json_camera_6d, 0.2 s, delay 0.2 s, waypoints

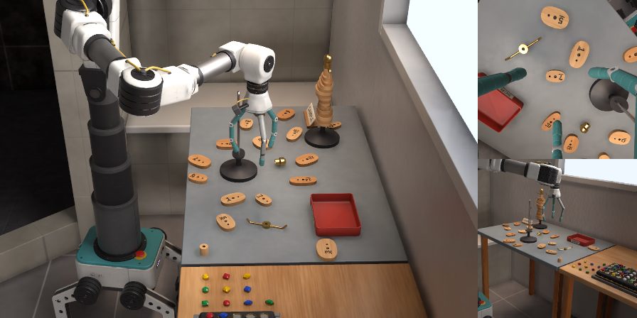R 51 -22 2043, 0 84 54, -25 -53 81, 103, tips 0 -58 200, 50 29 200, -51 29 200. Base. Camera 1285, 0 -84 -54
{"arm": {"position": [0.051, -0.022, 2.043], "rotation": [-0.969, 0.132, -0.207, -0.245, -0.529, 0.813], "gripper": 0.103, "thumb": [0.000, -0.058, 0.200], "index": [0.050, 0.029, 0.200], "middle": [-0.051, 0.029, 0.200]}, "base": [0.000, 0.000, 0.000]}

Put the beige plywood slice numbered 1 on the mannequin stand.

{"arm": {"position": [-0.002, 0.065, 2.093], "rotation": [-0.921, 0.209, -0.329, -0.389, -0.499, 0.774], "gripper": 0.103, "thumb": [0.000, -0.058, 0.200], "index": [0.051, 0.029, 0.200], "middle": [-0.051, 0.029, 0.200]}, "base": [0.000, 0.000, 0.000]}
